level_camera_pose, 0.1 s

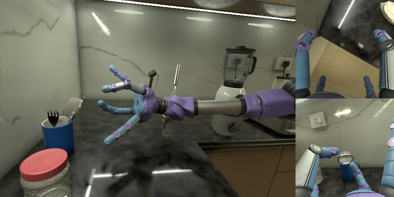R -128 130 454, -93 -20 -32, -35 79 51, 51, tips 0 -36 179, 146 0 158, 0 35 179, -146 0 158. L -96 71 -148, 0 100 0, 8 0 100, 195, tips 0 110 179, 110 0 179, 0 -110 179, -110 0 179. Camera 1083, 1 27 96, 100 -5 0
R468533364407480468465579551051t500500500i500500500m500500500r500500500 L476518213500600500508500600195t500500500i500500500m500500500r500500500

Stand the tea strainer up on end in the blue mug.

R475527366407480468465579551060t500497500m500505500r501500500
